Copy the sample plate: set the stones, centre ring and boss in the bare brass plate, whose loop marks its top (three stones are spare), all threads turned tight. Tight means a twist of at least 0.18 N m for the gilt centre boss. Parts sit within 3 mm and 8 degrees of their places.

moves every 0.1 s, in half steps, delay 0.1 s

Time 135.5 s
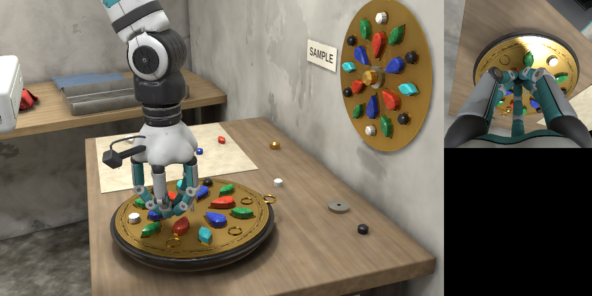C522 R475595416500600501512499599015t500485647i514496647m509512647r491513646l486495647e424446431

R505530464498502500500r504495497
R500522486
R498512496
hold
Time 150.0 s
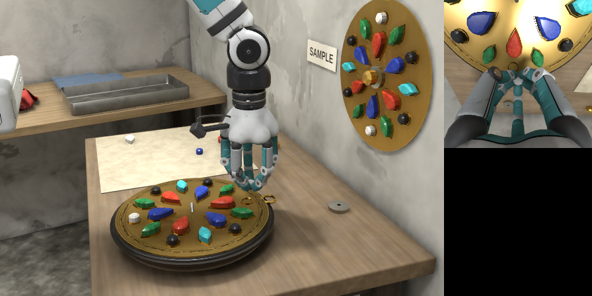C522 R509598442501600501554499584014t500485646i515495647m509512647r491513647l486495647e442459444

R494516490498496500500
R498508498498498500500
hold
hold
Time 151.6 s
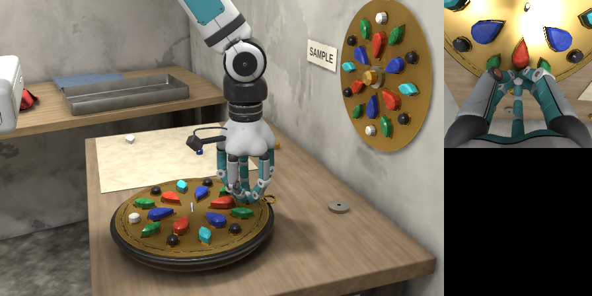C522 R508603440500600500552500585015t500485646i515495647m509512647r491513647l486495647e443461443

Rt500499500i501500500m500501500r500501500l499500500
hold
Rm500501500r499501500l499500500
Rt500499500i501500500m501501500
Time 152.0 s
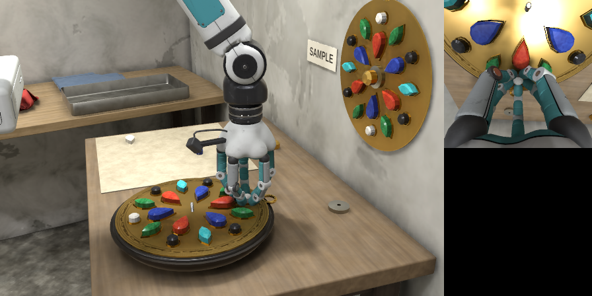C522 R508603440500600500552500585017t500484647i516495647m510514647r490514647l485495648e444461443

Rt500497500i503499500m502502500r498502500l497499500
Rt500494500i505498500m503504500r497504500l493498499
Rt500496500l494498499
Rl497499500
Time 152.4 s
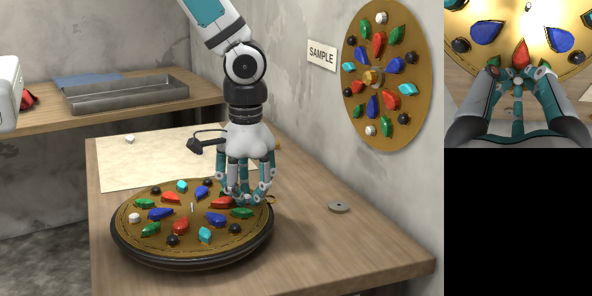C522 R508603440500600500552500585025t500479646i519494647m512516647r488516647l481494647e444461443

R498494500t500499500i502499500l499500500
R498484500t500496500i504499500m502503500r498503500l496499500
R504472500t500492500i507498499m504506499r496506499l493498499
R518458502500498500500t500490500i509497499m506508499r494508499l490497499
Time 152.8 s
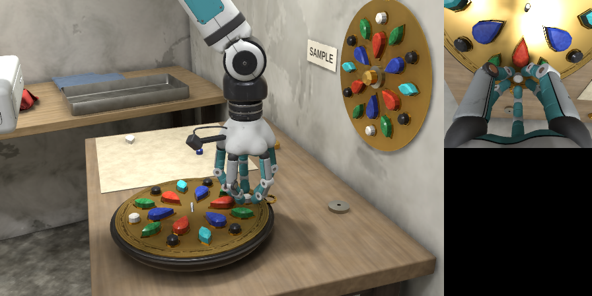C522 R508601440500600500552500585031t500476647i523493647m514519647r486519647l477493647e443461443

R544460507500496500500t500489500i511496500m507510500r493509500l489496500
R576480512500494500500t500489500i511496500m507510500r493510500l489496500
R598502514500494500500t500489500i512496500m507510500r493510500l489496500
R604518514500494500500t500490500i511497500m506509500r493509500l490497500
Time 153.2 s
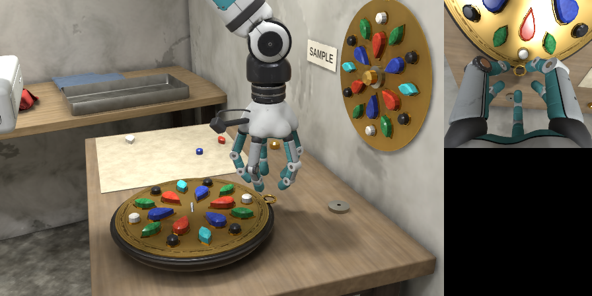C522 R521595442500600500549500587058t500462647i535489646m522530647r479530646l465488646e444462444

R598528514500494500500i507498500
R592534514500494498500
R582536512500494498500
R564536509500496498500
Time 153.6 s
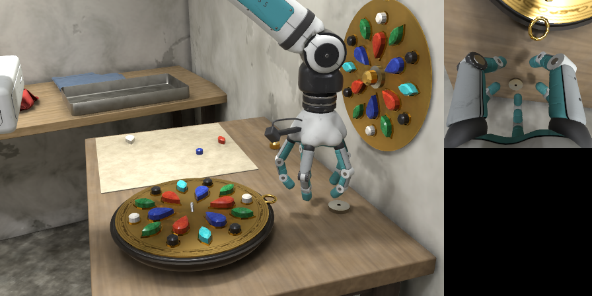C522 R541601445499600500546501589075t500455647i543486647m526537647r473537646l457486646e457481445

R542532507500496498500
R520522502
R506512500
hold
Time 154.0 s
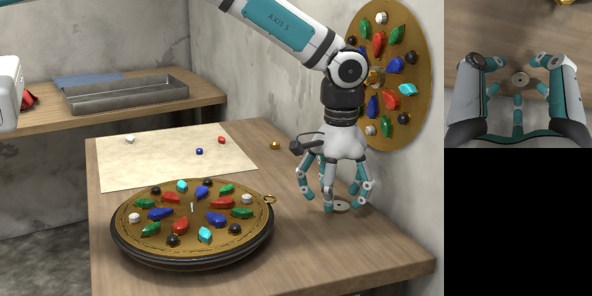C522 R551609447499600500543501590075t500454647i543486646m527537647r473537646l457486646e462496446

hold
hold
R500510500
R500522500
R498522500
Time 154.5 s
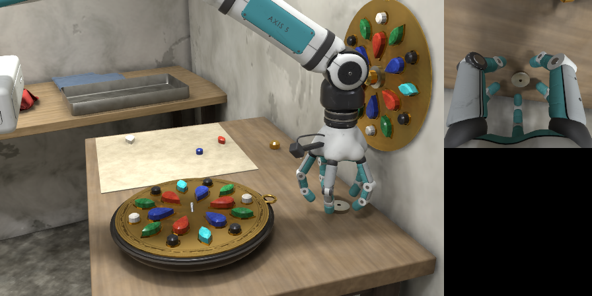C522 R552610447500600500543500590075t500454647i543486646m527537647r473537646l457486646e463497446

R498514498
R496506498
R492502498
R488498498
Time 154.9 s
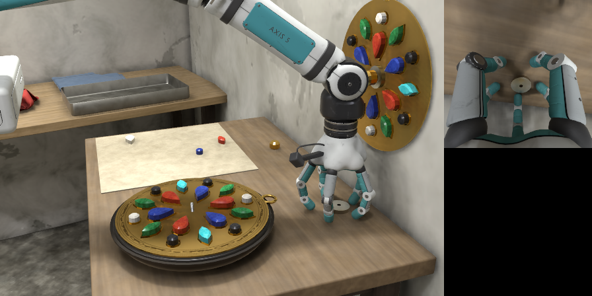C522 R551614447500600500543500590075t500454647i543486646m527537647r473537646l457486646e463500446

R484496496
R482498496
R484498496r501500500
R490492498
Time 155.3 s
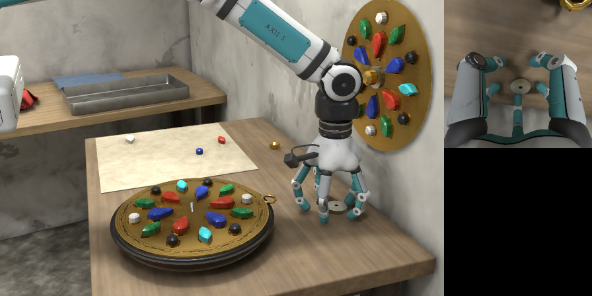C522 R549614446500600500543500590076t500454647i543486646m527537647r472538646l457486646e462496446

R498484500r501499500
R500476500
R496466498
R488450496
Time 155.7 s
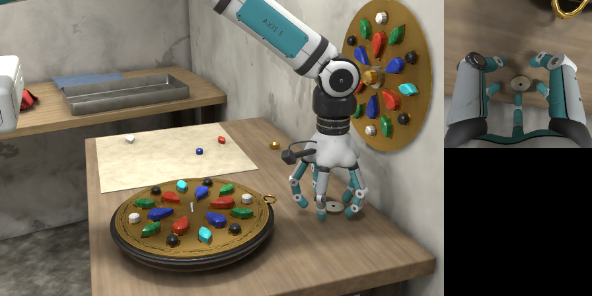C522 R548611446500600500543500590075t500454647i543486646m527537647r473537646l457486646e462494446

R478440494
R468438491
R462444491
R464456491
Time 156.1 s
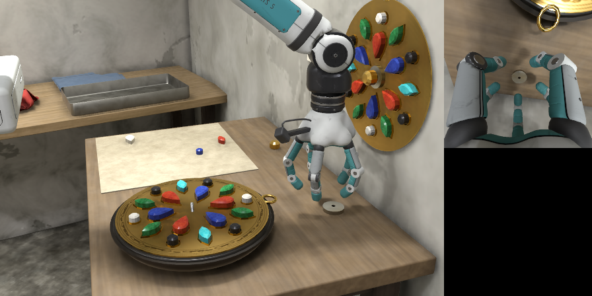C522 R544599444500600500543500590075t500454647i543486646m527537647r473537646l457486646e457482445

R470470491
R482484494
hold
hold
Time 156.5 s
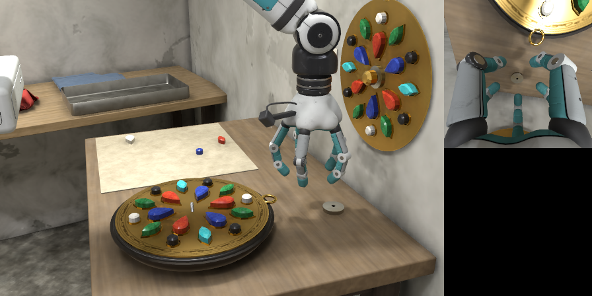C522 R538592443500600500543500590075t500454647i543486646m527537647r473537646l457486646e453473444

hold
Ri501500500r499501500l499500500
Rt500493502i510497502m504505502r496505502l489496503
Rt500480504i529490502m512517504r488517504l468489502
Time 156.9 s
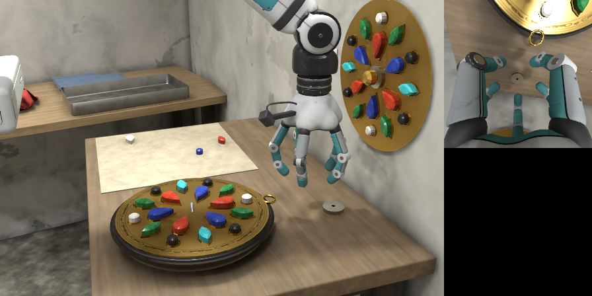C522 R538593443500600500543500590075t500454647i543486646m527537647r473537646l457486646e453473444

Rt500468502i547484496m521528501r482524502l449484494
Rt500464498i554482484m521528498r479529498l446483483
Rt500477496i535489486m515520496r485521496l466489485
Rt500487497i518494489l487495492
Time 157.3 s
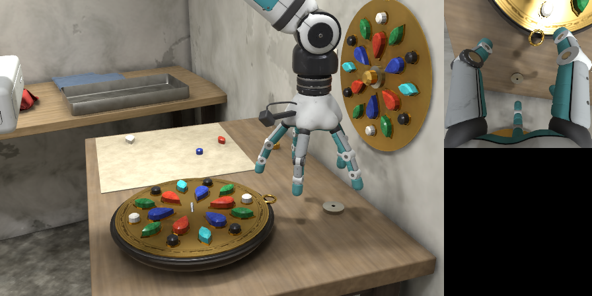C522 R538593443500600500543500590148t500417649i597468641m548566649r452565649l400468640e453473444

Rt500496499i511497492l492497493
Ri508497493l493498494
Rt500506500m499499500r501498500
R498496500t500510500m497496500r503495500l497499497
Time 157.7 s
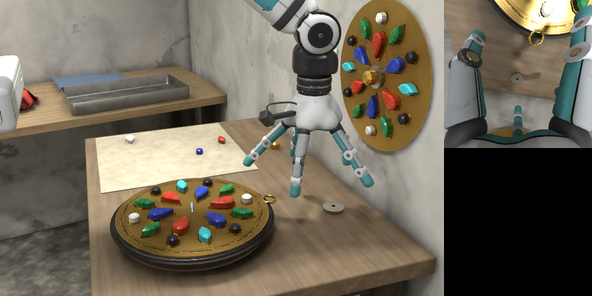C522 R538593443500600500543500590158t500410647i610464631m553572647r448572646l390464632e453473444

R498494500t500512500m495493500r505493500
R498490500t500510500m494492500r506492500
R500488500t500507500m494492500r506492500
R506490502t500505500m494492500r506492500
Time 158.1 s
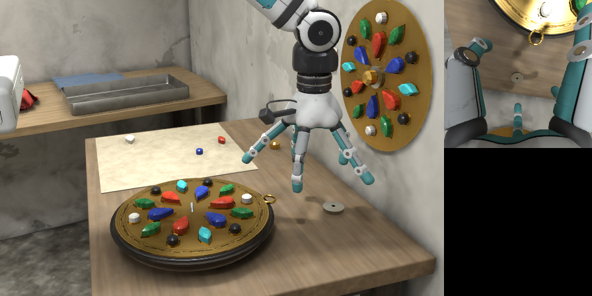C522 R538591443500600500543500590139t500424647i612463629m546564647r454563647l390464631e452473444

R510494506t500504500m494491500r506491500
R512500508t500505500m494491500r507491500
R512506506502500498500t500506500m494491500r507491500
R510510504t500507500m493491500r507491500
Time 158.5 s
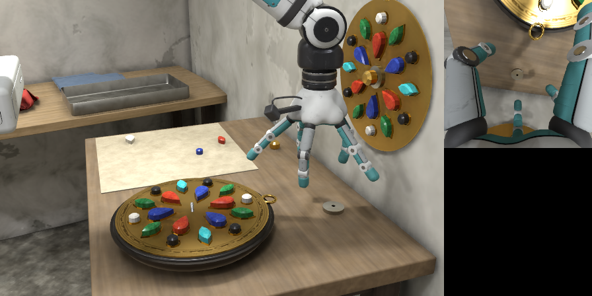C522 R541591444500600500543500590118t500430647i612463629m539553647r462553647l390464632e453474445

R510512504t500507500m493491500r507491500
R510512506t500507500m493491500r507491500
R508514506t500508500m493491500r507490500
R508512504t500508499m493491498r507490497
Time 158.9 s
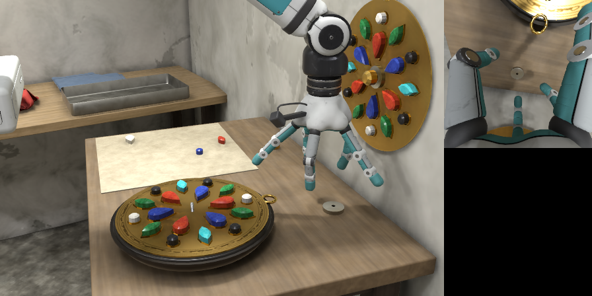C522 R543594445500600500543499590094t500439647i612463629m531543647r470542647l390464632e455478445

R508512504t500508499m493491494r507490493
R508514504t500509500m493491491r507491490
R508514504t500510500m496495494r503496494
R508514504t500511496m497496494r502496494
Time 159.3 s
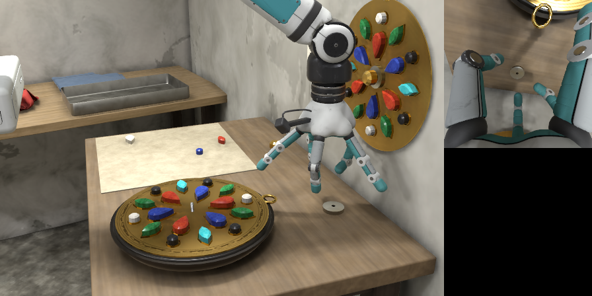C522 R545597446500600500543499590067t500450647i612463629m522531640r479530639l390464632e457482446

R506514504t500511492m498496495r501498496
R506514504t500511489m498497496
R506514502t500504495
R506514502t500503495
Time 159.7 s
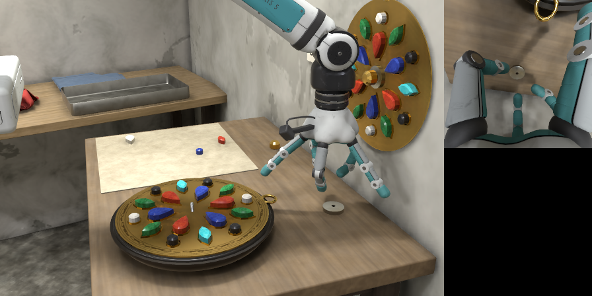C522 R547601448500600500543499590052t500465637i612463629m519527634r480527634l390464632e459486446

R506514502t500502500i500500501m499499499r501499499
R504516504t500502501i497501503m498497499r502497499l501500500
R506514504t500500499i500501500m501500500r501500500l497499497
R504514502i501500499m501501500r500501500
